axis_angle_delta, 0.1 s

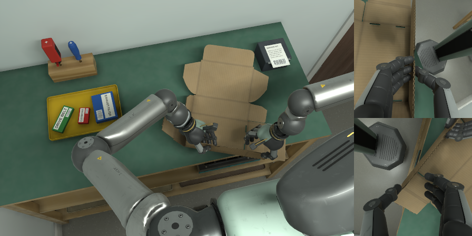R 342 -124 934, 6 17 -98, 93 34 11, 50, tips 0 -34 145, 23 33 147, 0 33 147, -23 33 147. L 403 41 883, -31 -47 -83, -90 42 10, 0, tips 0 8 141, 23 -8 145, 0 -8 144, -23 -9 145. Base. Camera 48 245 2004, 40 -9 -91, -22 -98 0

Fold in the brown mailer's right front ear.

right position: 0.1 -0.1 -3.0; rotation: 0.13 0.02 -0.99 1.7; gripper: 5.0; thumb: 0.0 0.0 0.0; index: 0.0 0.0 0.0; middle: 0.0 0.0 0.0; ring: 0.0 0.0 0.0
left position: 0.0 0.0 -0.1; rotation: 0.17 0.99 -0.01 0.2; thumb: 0.0 -1.7 -1.0; index: 0.0 0.9 -0.4; middle: 0.0 0.7 -0.2; ring: 0.0 0.9 -0.4
base: 0.0 0.0 0.0
